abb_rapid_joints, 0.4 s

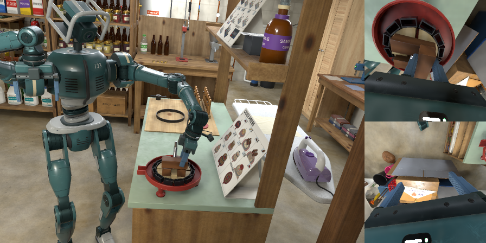R joints 133 54 -100 108 -58 106 -109, 372 -239 408, 0 0 -100, 26 97 0, 110. L joints 90 31 -103 50 -68 83 75, 588 255 138, -12 -20 -97, 86 -52 0, 35. Torso joints 438. Base. Camera 1443 -388 798, -74 54 -41, 55 83 9
T_ROB_R: MoveAbsJ [132.7,53.5,-100.1,107.6,-58.2,105.7,-108.8], vmax, fine, tool0;
T_ROB_R: g_MoveTo 110.0;
T_ROB_L: MoveAbsJ [90.0,31.0,-102.8,50.3,-68.4,83.2,75.4], vmax, fine, tool0;
T_ROB_L: g_MoveTo 35.4;
Set_torso [437.8];
Set_base [0.0,0.0,0.0];

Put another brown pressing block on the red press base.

T_ROB_L: g_MoveTo 50.4;
Set_base [-0.1,0.1,0.0];
